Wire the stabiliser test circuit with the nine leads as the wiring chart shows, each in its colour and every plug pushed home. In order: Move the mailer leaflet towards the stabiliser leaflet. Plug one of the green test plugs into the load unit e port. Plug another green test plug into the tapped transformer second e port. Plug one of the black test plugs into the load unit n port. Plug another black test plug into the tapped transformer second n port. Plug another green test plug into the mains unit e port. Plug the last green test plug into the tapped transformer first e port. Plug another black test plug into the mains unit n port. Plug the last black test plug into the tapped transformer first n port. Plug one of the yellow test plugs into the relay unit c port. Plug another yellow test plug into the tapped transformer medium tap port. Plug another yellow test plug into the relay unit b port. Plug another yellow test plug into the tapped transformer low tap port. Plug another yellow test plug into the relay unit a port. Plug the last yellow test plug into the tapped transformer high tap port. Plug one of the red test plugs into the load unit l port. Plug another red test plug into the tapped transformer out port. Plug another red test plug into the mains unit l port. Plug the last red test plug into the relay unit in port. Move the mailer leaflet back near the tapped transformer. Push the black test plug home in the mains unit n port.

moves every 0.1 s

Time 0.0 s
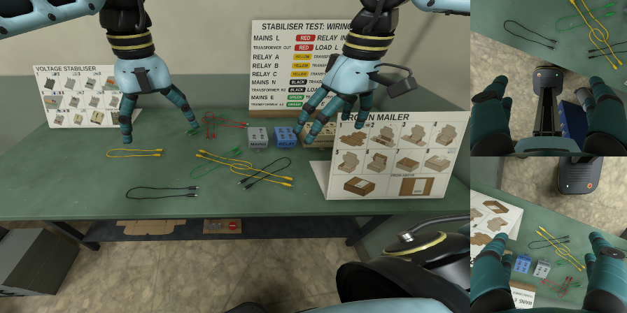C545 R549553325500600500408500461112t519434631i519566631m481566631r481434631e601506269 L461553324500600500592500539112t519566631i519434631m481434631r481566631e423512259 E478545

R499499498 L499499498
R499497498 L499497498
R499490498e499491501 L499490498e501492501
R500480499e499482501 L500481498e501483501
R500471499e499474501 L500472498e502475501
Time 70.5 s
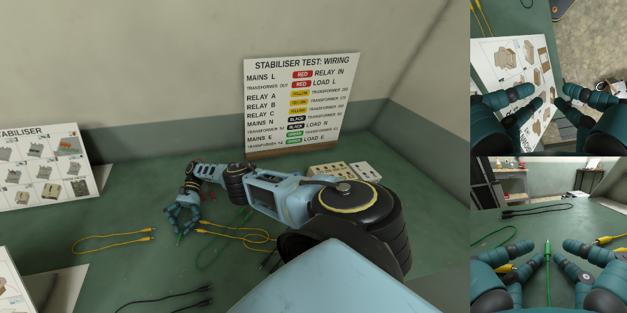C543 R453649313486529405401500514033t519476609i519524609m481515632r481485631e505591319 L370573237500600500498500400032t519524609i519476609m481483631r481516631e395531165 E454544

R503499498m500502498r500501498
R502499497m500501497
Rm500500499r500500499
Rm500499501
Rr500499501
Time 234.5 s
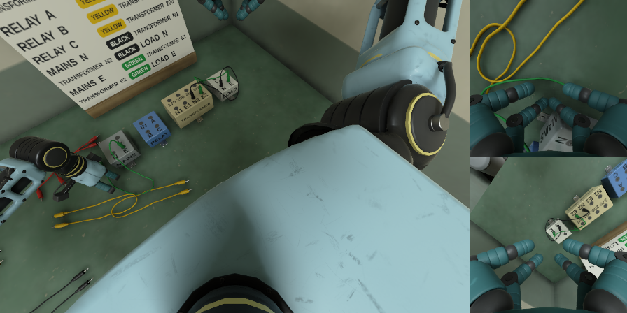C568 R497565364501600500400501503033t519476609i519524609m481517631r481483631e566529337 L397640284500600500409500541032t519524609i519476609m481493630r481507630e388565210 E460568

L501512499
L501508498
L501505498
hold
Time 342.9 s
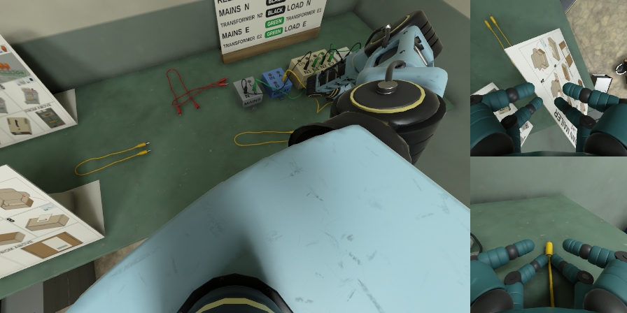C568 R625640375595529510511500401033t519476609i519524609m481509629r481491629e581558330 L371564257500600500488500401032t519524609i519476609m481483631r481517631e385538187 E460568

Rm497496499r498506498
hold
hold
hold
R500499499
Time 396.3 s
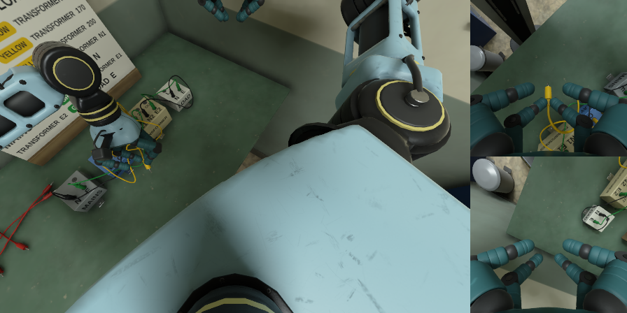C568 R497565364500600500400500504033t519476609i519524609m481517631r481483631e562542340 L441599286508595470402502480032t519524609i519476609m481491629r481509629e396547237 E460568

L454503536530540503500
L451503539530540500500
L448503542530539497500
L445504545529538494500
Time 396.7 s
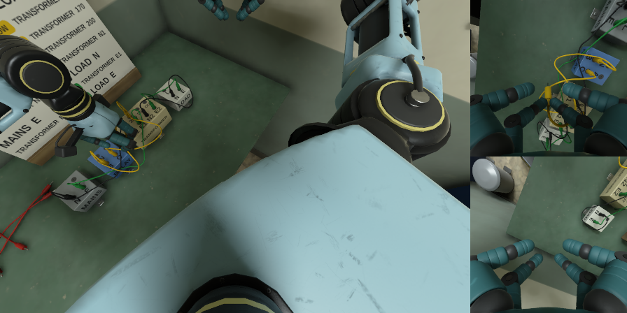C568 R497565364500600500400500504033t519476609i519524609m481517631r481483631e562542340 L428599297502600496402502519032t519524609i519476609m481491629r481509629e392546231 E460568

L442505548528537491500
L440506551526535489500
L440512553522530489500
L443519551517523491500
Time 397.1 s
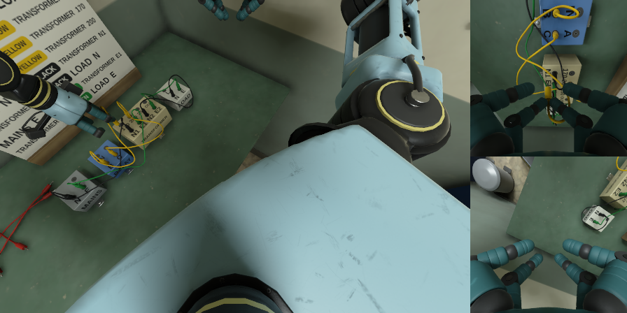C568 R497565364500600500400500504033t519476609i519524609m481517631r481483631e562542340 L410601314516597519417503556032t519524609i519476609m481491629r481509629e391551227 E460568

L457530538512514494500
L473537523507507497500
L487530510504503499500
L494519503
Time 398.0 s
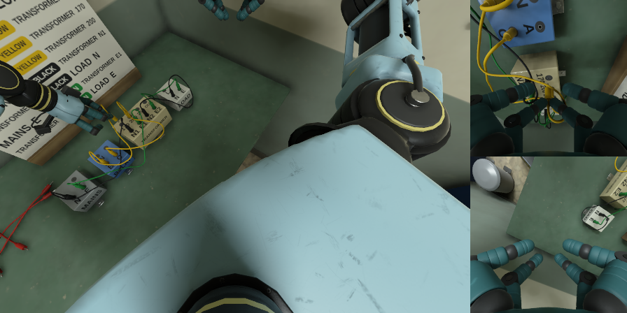C568 R497565364500600500400500504033t519476609i519524609m481517631r481483631e562542340 L399612324525593526425501567032t519524609i519476609m481491629r481509629e396558234 E460568

L501502499500500504500
L502505499500500507500
L502507499500500507500
L501507499
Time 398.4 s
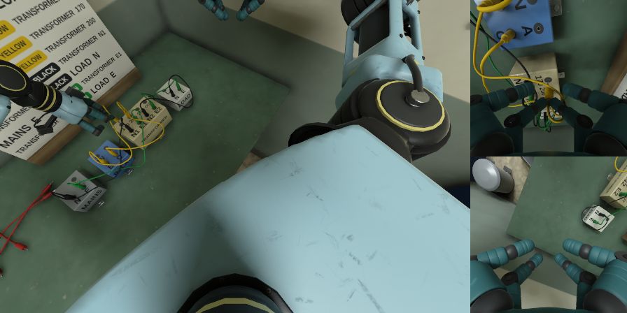C568 R497565364500600500400500504033t519476609i519524609m481517631r481483631e562542340 L399614325520595526426497567032t519524609i519476609m481491629r481509629e396558234 E460568

L501507499
L500507499
L500507498
L500506498
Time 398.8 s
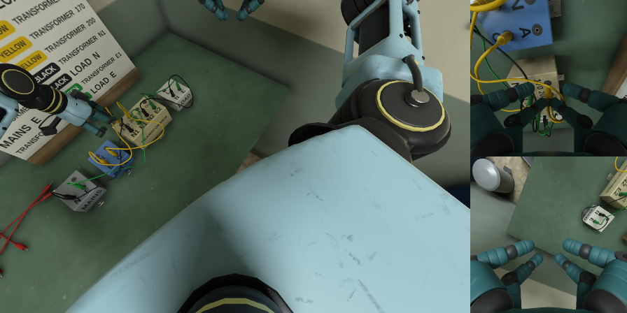C568 R497565364500600500400500504033t519476609i519524609m481517631r481483631e562542340 L399616325518595526426496567032t519524609i519476609m481491629r481509629e396559234 E460568

L501504498
hold
hold
hold
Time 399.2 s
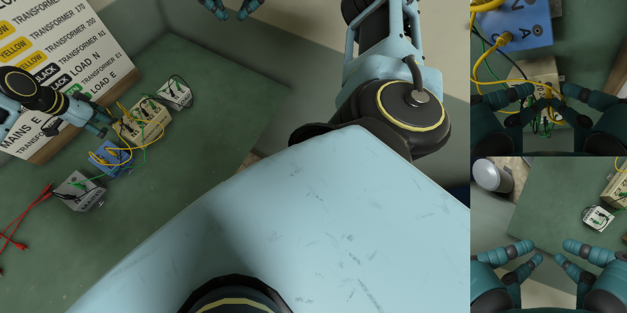C568 R497565364500600500400500504033t519476609i519524609m481517631r481483631e562542340 L399617325518595526426496567032t519524609i519476609m481491629r481509629e396559234 E460568

L500505499
L500509499
L500511499e503501503
L500513498
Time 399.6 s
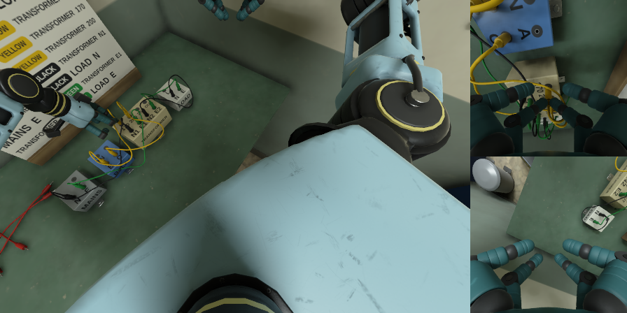C568 R497565364500600500400500504033t519476609i519524609m481517631r481483631e562542340 L399619325518595526425496567032t519524609i519476609m481491629r481509629e396560234 E460568

L500512498
L501513498
L501513499m500508497
L501512500
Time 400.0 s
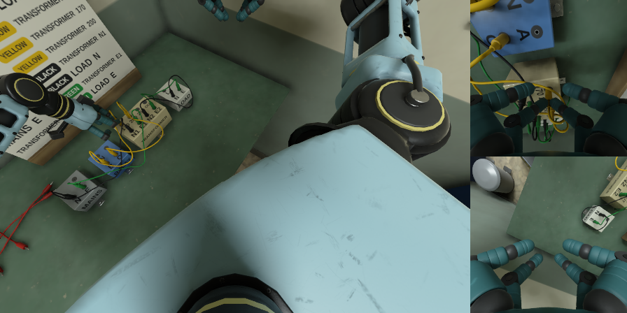C568 R497565364500600500400500504033t519476609i519524609m481517631r481483631e562543341 L399621325518595527425496567032t519524609i519476609m481492628r481510629e396561235 E460568

L501511499
L501511499
L500511500
L499511500
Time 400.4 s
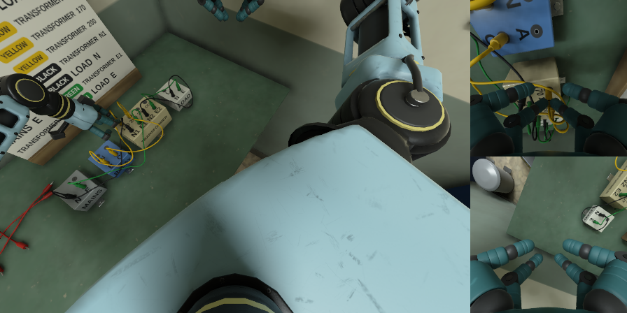C567 R497565365500600500400500504033t519476609i519524609m481517631r481483631e561543341 L399621326519594528425495566032t519524609i519476609m481492628r481510628e396561235 E460568

hold
L498511499
L498511498
L499510497
L499506497
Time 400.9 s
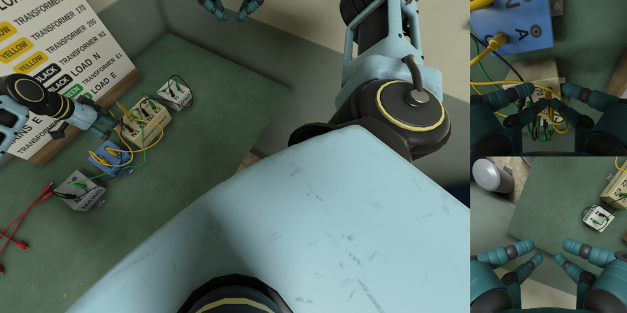C567 R497565365500600500400500504033t519476609i519524609m481517631r481483631e561543341 L398621326519594528426495567032t519524609i519476609m481492627r481509628e396561235 E460568

L499503498
L500502498
hold
L500503498
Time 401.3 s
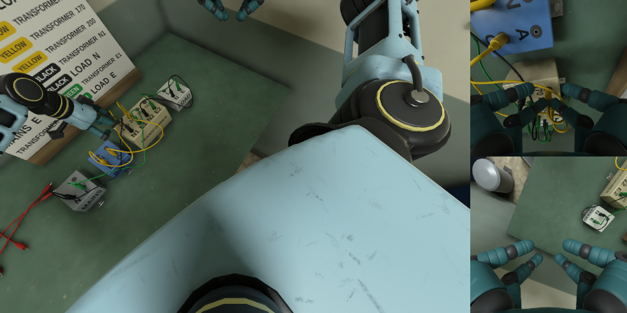C568 R497565364500600500400500504033t519476609i519524609m481517631r481483631e562543341 L399620325519595527426496567032t519524609i519476609m481491628r481509629e396561234 E460568

hold
hold
Lm500492499r500508499
Lm500493498r500507498
Lm500493498r500507498
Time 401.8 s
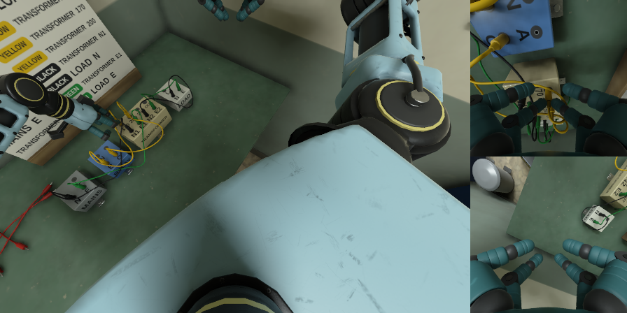C568 R497565364500600500400500504033t519476609i519524609m481517631r481483631e562543340 L399621325518595526426496567032t519524609i519476609m481490627r481511628e396561234 E460568

Lm500492498r500507498
Lm500495502r500505502
Lm500499503r500502503
Lm500503503r500498503
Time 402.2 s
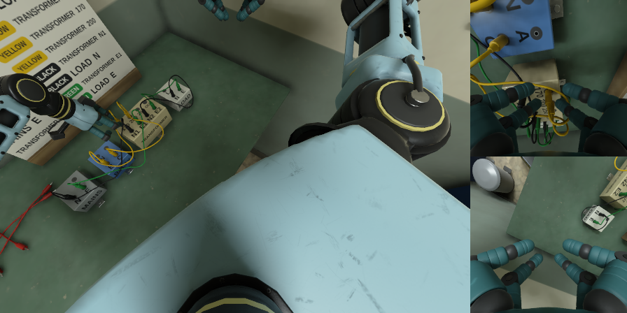C568 R497565364500600500400500504033t519476609i519524609m481517631r481483631e562542340 L399621325518595526426496567032t519524609i519476609m481482627r481518628e397561234 E460568

Lm500503503r500498503
Lm500501502r500499502
Lm500499502
Lm500499501
hold
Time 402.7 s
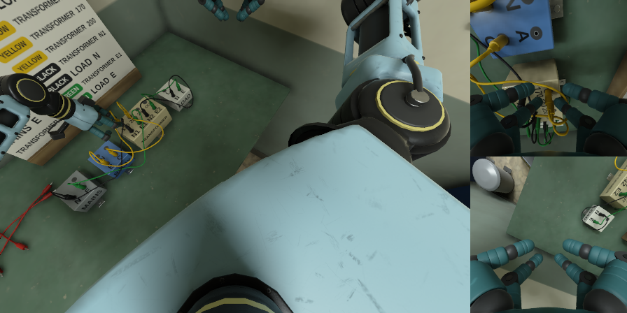C568 R497565364500600500400500504033t519476609i519524609m481517631r481483631e562542340 L399621325518595526426496567032t519524609i519476609m481483631r481516630e397561234 E460568

hold
E508500
E532500
E564500
E596500
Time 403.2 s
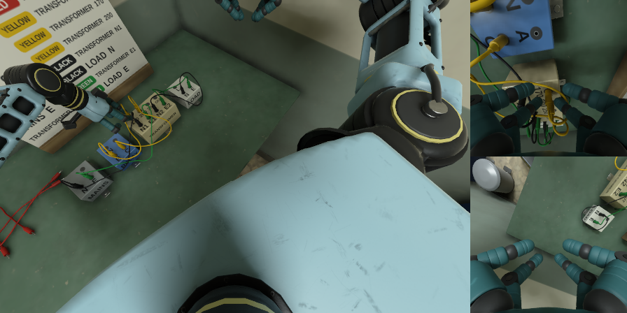C568 R512565364500600500401500515033t519476609i519524609m481517631r481483631e574542333 L410621335521595524433496574032t519524609i519476609m481483631r481516630e397561246 E466568

E614500
E615500
E597500
E565500
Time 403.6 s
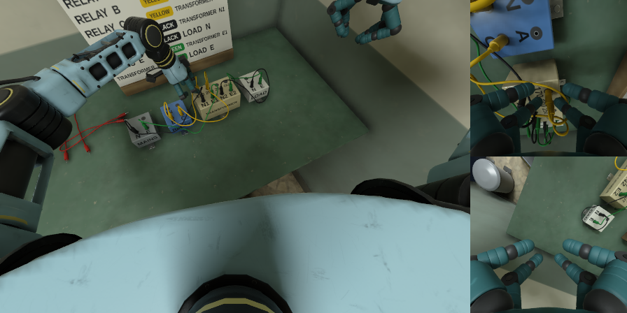C568 R570565344500600500419500558033t519476609i519524609m481517631r481483631e611542288 L466621365529595512474496597032t519524609i519476609m481483631r481516630e414561291 E493568

hold
hold
hold
hold
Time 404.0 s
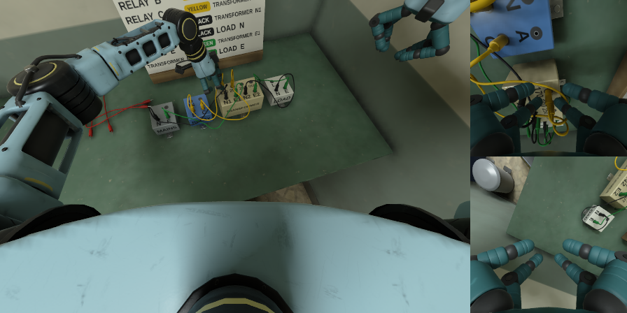C568 R582565335500600500426500567033t519476609i519524609m481517631r481483631e617542275 L482621368530595508486496599032t519524609i519476609m481483631r481516630e422561301 E500568

hold
hold
L493482494500492501500
L485465489500483501500
L470457479499472502500
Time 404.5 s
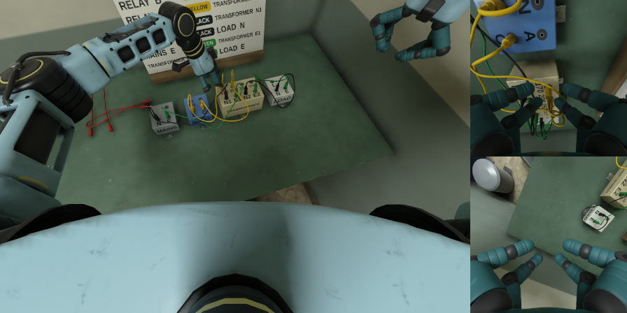C568 R582565335500600500426500567033t519476609i519524609m481517631r481483631e616542275 L480616367529595511476496597032t519524609i519476609m481483631r481516631e418559300 E500568

L454460470498465503500
L442471463497460503500e442482471
L435482460497458503500
L432491459496457503500
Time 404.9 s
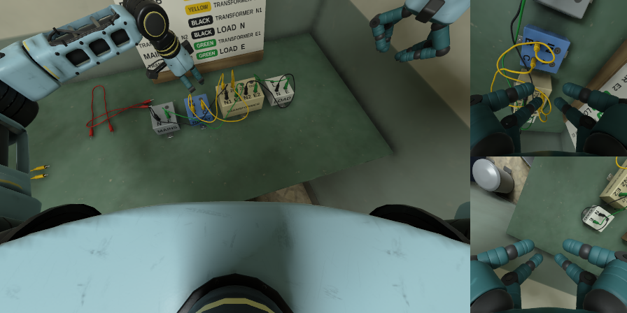C568 R582565335500600500426500567033t519476609i519524609m481517631r481483631e617543275 L465607358520596519443496582032t519524609i519476609m481483631r481516631e401554292 E500568

L432496459495457502500
L433498460495456502500
L434499460495455502500
L436499462495454502500
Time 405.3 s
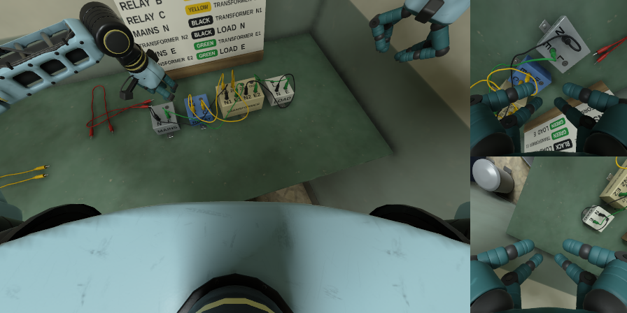C568 R582565335500600500426500567033t519476609i519524609m481517631r481483631e617543275 L442606344507597522409497541032t519524609i519476609m481483631r481516631e386552278 E500568

L437499463494453501500
L438499465494453500500
L439499467494452500500
L440499468494452500500
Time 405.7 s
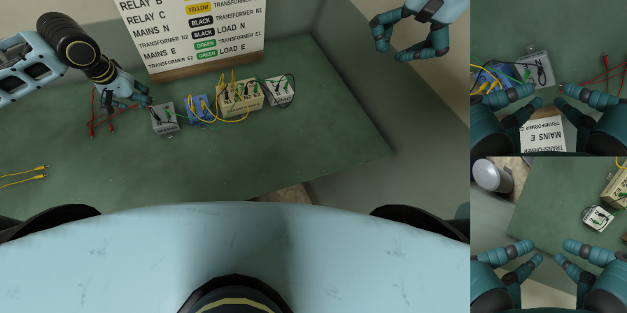C568 R582565335500600500426500567033t519476609i519524609m481517631r481483631e617543275 L422606333497598518400499492032t519524609i519476609m481483631r481516631e378550264 E500568

L440500469494452499500
L440500471495452498500
L440499472495451498500
L439499472496452498500
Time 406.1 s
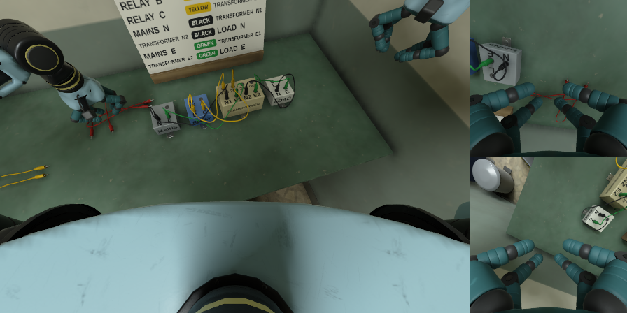C568 R582565335500600500426500567033t519476609i519524609m481517631r481483631e617543275 L406606325493599511414500448032t519524609i519476609m481483631r481516631e374547252 E500568

L437499472496453497500
L435499473497454497500
L433498472497455497500
L430499472498456497500e498494470
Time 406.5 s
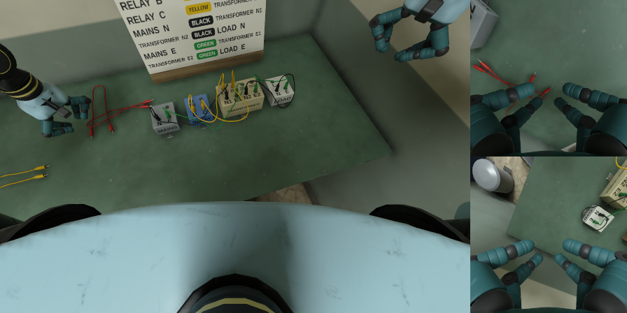C568 R582565335500600500426500567033t519476609i519524609m481517631r481483631e617543275 L383606316494600503456500410032t519524609i519476609m481483631r481516631e373544240 E500568

L428499471499458497500e499496472
L426499470500461497500e500498475
L424499469500464497500
L423502468500468497500
